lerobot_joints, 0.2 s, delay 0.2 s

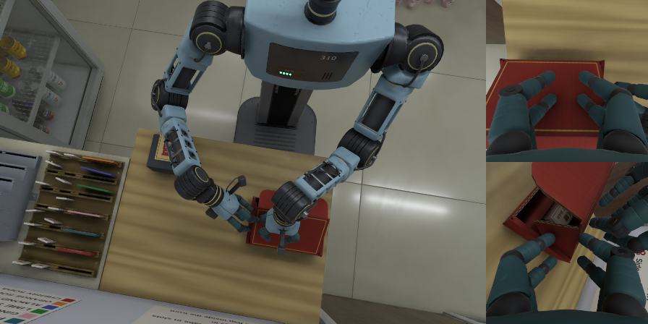R joints 16 32 -18 112 66 -75 -12, 488 -100 977, 29 68 -68, 61 42 68, 30, tips 19 -23 131, 19 23 131, -19 23 131, -19 -23 131. L joints 42 -9 -38 89 9 -112 130, 519 -15 1002, 31 -1 -95, -4 -100 0, 30, tips 19 23 131, 19 -23 131, -19 -23 131, -19 23 131. Torso joints 756. Base. Camera 531 -107 1919, -21 -3 -98, -12 99 0
{"right_j1.pos": 16.3, "right_j2.pos": 31.8, "right_j3.pos": -18.3, "right_j4.pos": 112.2, "right_j5.pos": 66.1, "right_j6.pos": -75.1, "right_j7.pos": -12.2, "right_grip.pos": 27, "right_thumb_x.pos": 19.0, "right_thumb_y.pos": -23.3, "right_thumb_z.pos": 130.8, "right_index_x.pos": 18.6, "right_index_y.pos": 22.7, "right_index_z.pos": 131.0, "right_middle_x.pos": -18.6, "right_middle_y.pos": 23.1, "right_middle_z.pos": 130.9, "right_ring_x.pos": -18.6, "right_ring_y.pos": -22.9, "right_ring_z.pos": 130.9, "left_j1.pos": 41.8, "left_j2.pos": -8.6, "left_j3.pos": -38.1, "left_j4.pos": 88.7, "left_j5.pos": 9.1, "left_j6.pos": -112.1, "left_j7.pos": 129.6, "left_grip.pos": 27, "left_thumb_x.pos": 18.8, "left_thumb_y.pos": 23.2, "left_thumb_z.pos": 131.3, "left_index_x.pos": 18.6, "left_index_y.pos": -23.1, "left_index_z.pos": 130.8, "left_middle_x.pos": -18.6, "left_middle_y.pos": -23.3, "left_middle_z.pos": 131.0, "left_ring_x.pos": -18.6, "left_ring_y.pos": 23.3, "left_ring_z.pos": 130.9, "t1.pos": 756.2, "forward.pos": 0.0, "left.pos": 0.0, "turn_left.pos": 0.0}

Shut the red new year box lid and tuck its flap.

{"right_j1.pos": 13.9, "right_j2.pos": 37.0, "right_j3.pos": -16.3, "right_j4.pos": 128.0, "right_j5.pos": 57.2, "right_j6.pos": -83.2, "right_j7.pos": 10.7, "right_grip.pos": 23, "right_thumb_x.pos": 19.1, "right_thumb_y.pos": -22.6, "right_thumb_z.pos": 130.6, "right_index_x.pos": 18.6, "right_index_y.pos": 21.4, "right_index_z.pos": 130.8, "right_middle_x.pos": -18.6, "right_middle_y.pos": 23.8, "right_middle_z.pos": 130.8, "right_ring_x.pos": -18.6, "right_ring_y.pos": -22.1, "right_ring_z.pos": 130.9, "left_j1.pos": 41.3, "left_j2.pos": -8.4, "left_j3.pos": -38.2, "left_j4.pos": 89.0, "left_j5.pos": 9.2, "left_j6.pos": -111.8, "left_j7.pos": 129.5, "left_grip.pos": 26, "left_thumb_x.pos": 18.0, "left_thumb_y.pos": 22.6, "left_thumb_z.pos": 130.7, "left_index_x.pos": 18.6, "left_index_y.pos": -22.8, "left_index_z.pos": 130.8, "left_middle_x.pos": -18.6, "left_middle_y.pos": -22.9, "left_middle_z.pos": 131.2, "left_ring_x.pos": -18.6, "left_ring_y.pos": 23.1, "left_ring_z.pos": 130.5, "t1.pos": 756.3, "forward.pos": -0.1, "left.pos": 0.1, "turn_left.pos": 0.0}
